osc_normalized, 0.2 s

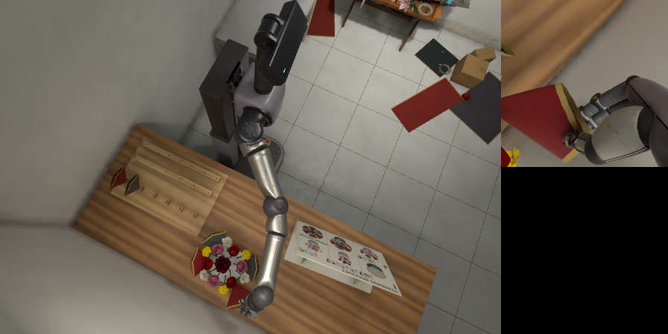R 320 -721 232, -64 -33 -69, 76 -40 -52, 4, tips 12 29 104, 17 46 105, 3 46 105, -11 42 102. Base. Camera 231 -488 1427, -9 21 -97, 90 44 1

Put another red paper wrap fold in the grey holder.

[-0.037, 0.034, -0.050, 0.000, 0.000, 0.000, 1.00, 0.000, 0.000, 0.000, 0.000, 0.000, 0.000, 0.000, 0.000, 0.000, 0.000, 0.000, 0.000, 0.000, 0.000, 0.000]
